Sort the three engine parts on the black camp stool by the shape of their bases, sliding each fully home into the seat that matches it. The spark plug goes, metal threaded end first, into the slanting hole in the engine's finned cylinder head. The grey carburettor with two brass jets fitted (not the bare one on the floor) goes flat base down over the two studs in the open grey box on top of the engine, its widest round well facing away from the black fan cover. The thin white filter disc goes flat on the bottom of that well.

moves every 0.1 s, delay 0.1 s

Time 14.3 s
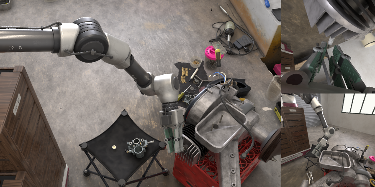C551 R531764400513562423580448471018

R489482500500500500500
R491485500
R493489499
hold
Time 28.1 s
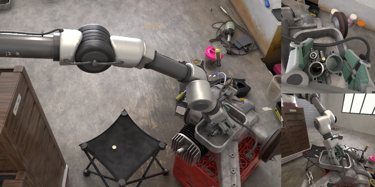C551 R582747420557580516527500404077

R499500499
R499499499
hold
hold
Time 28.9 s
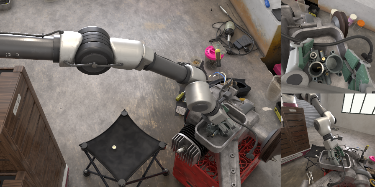C551 R582748420558580516527500404077

hold
hold
hold
R499498499
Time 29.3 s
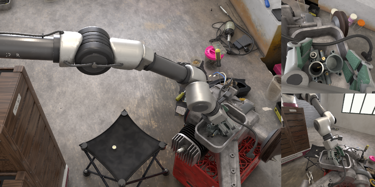C551 R582748420558580516527500404082

hold
R499496499
R499492499
R498486499
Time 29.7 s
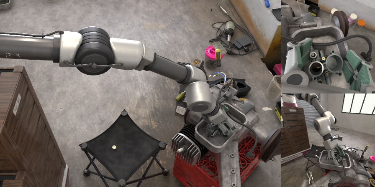C551 R582748419557580516527500404082

R495481498500501501500
R489478497500502503500
R480477494500503504500
R471478492500504506500
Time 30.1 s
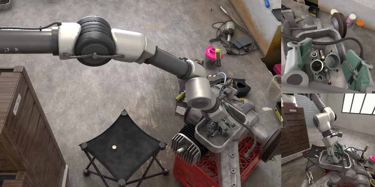C551 R580742419556581516525501403082

R461481489500506507500
R453485487500507508500
R447490486501508508500
R445493486501508508500
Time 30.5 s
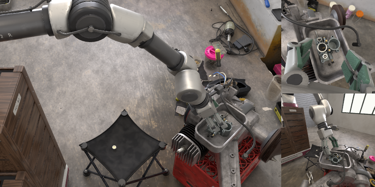C551 R565735415551585512518503402082

R444498488502508507500
R445503492502508506500
R447510495502507505500
R448517499502506505500
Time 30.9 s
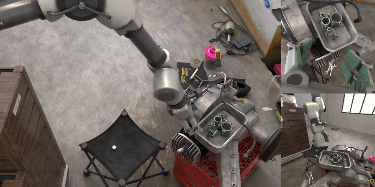C551 R543734411544589509506507400082

R449522502502505505500
R449526505502504505500
R450529507502504504500
R451532509502504503500
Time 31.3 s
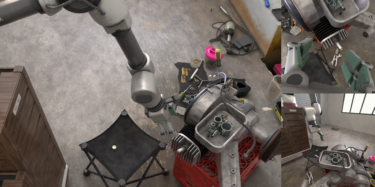C551 R522743412539592507498508400082

R454533510501503503500
R456535510501503502500
R458537511501503502500
R459540511
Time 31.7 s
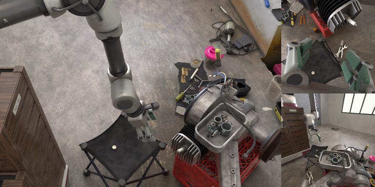C551 R504757416536593507492510401082

R461541511501502501500
R462542512
R463542512501501499500
R463542512501500498500
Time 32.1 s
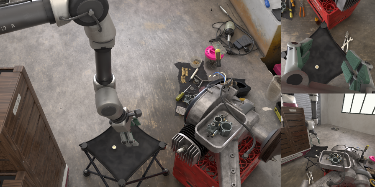C551 R486777422534594506489511401082

R464541512501500498500
R466539512501499498500
R469535511501499498500
R473529509501499498500
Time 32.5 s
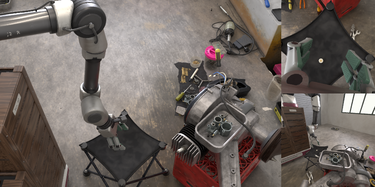C551 R473792427537593507489512401082

R480522507501499498500
R486514504
R492508502501499499500
hold
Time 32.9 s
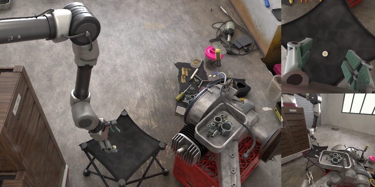C551 R465803430539592508491513401082

hold
R499498500
hold
R499499500500500499460
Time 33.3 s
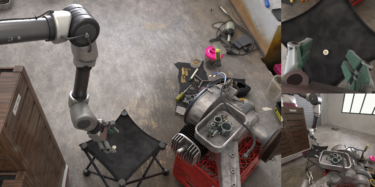C551 R464804430539591509491514401082

R500501500499500498460
R499505501499501495460
R500509502498501493500
R501513502498501491500
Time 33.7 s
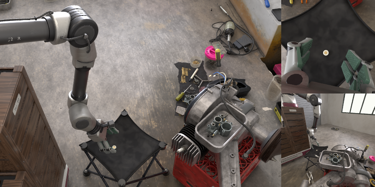C551 R464805430543590508491513401082

R503516503498501492460
R504516502498501494469
R506513502499501496500
R506509500
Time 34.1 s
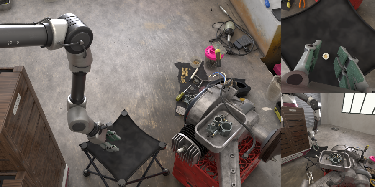C551 R465812432552585504491510401042

R504506500
R503502500
R502500500
R501500500
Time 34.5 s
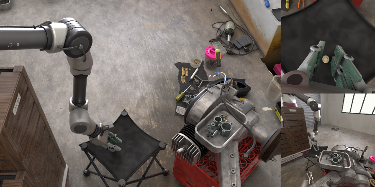C551 R467815432553585504491511401026

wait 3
R499498499500500500486
hold
hold
R500498500
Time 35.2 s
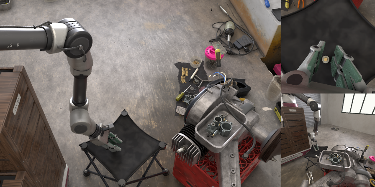C551 R467815432553585504491510401026

hold
hold
hold
hold
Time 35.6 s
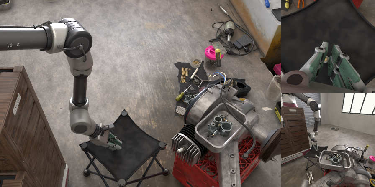C551 R467815432553585504491510401012

R500498500500500500515
hold
hold
hold
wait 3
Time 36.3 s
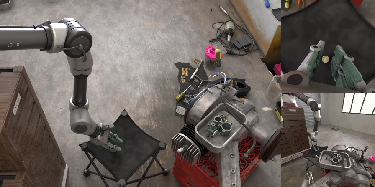C551 R467815432553585504491510401027

hold
R500499500500500501500
R500499500499499502500
R501498501498499503500
R502497501497500503500
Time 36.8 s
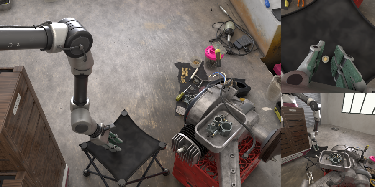C551 R467815432551586504491509401027

R502497501497500503500
R502498501497500504500
R501499501498499504500
R501499500498499503500
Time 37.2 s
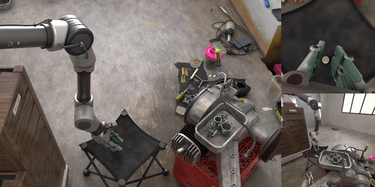C551 R468815433546589500491504400027

R501499500498500502500
R501499500498500502500
R501500500
R500501500
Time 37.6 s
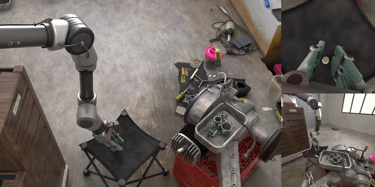C551 R469816433544590498492502400027

R500502500
hold
R500500499
hold
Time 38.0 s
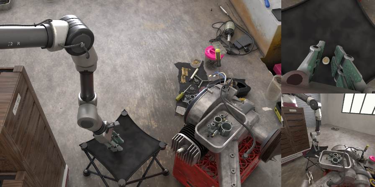C551 R469816433543590498492502400027

hold
R500500499500500500490
R500500499500500500490
R500500499500500500490
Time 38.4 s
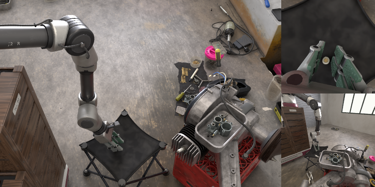C551 R469816433543590498492502400027

hold
R499501499500500499495
hold
R499501499500500500493
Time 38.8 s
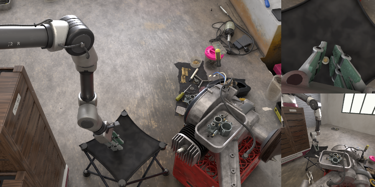C551 R469816433544590498492502400018

hold
hold
hold
hold
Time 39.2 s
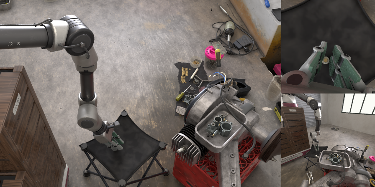C551 R469816433543590498492502400017

R499498499
R500495499
R502489499501501500500
R505482497502502502500
R509474495504503504500
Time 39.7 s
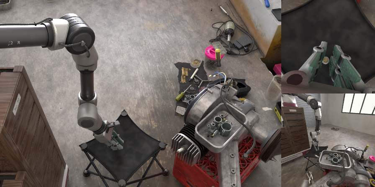C551 R469814432543590499491503400017

R513467493505505506500
R518460491506507507500
R523456489507508508500
R527453487508508509500
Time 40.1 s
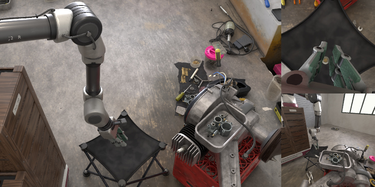C551 R475800429535594503483509402017

R529452486508508509500
R530451486506507509500
R530451485504506508500
R530451485502505507500
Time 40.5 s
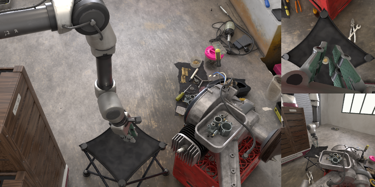C551 R487781424524597509471515405017

R530451485500504506500
R532453485497503505500
R535455486496502503500
R538459486495501502500
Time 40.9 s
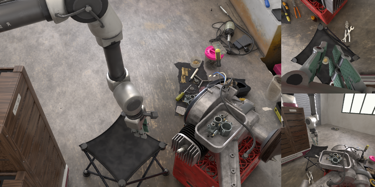C551 R500762418516598506465512407017

R541461486494501501500
R545464487494502499500
R548466488493502497500
R550470488493502495500
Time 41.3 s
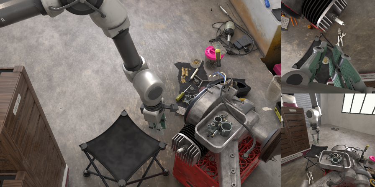C551 R517747412515599498463504407017

R552472489493502493500
R553476492492502490500
R553480497492502489500
R554485502492502487500
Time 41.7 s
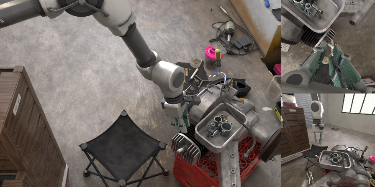C551 R537737408525596486460497408017

R556489506493501485500
R555495510494500484500
R555498513495500483500
R550502513496500483500
